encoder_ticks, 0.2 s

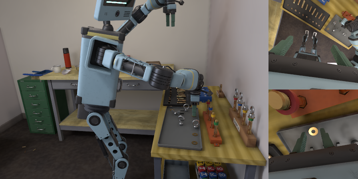R joints 83 42 -89 83 77 -77 62, 515 -276 28, 0 0 -100, -35 -94 0, 40. L joints 143 4 -93 55 124 -112 57, 453 26 536, 1 0 -100, 0 -100 0, 110. Torso joints 497. Base. Camera 71 -1334 558, 8 95 -31, 99 -10 -6
2995,2528,1041,2989,2924,1174,2757,40,3674,2094,985,2675,3462,779,2691,110,497,0,0,2048

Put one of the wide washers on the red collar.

2981,2522,1039,2976,2916,1187,2753,40,3674,2094,985,2675,3462,779,2691,110,497,0,0,2048
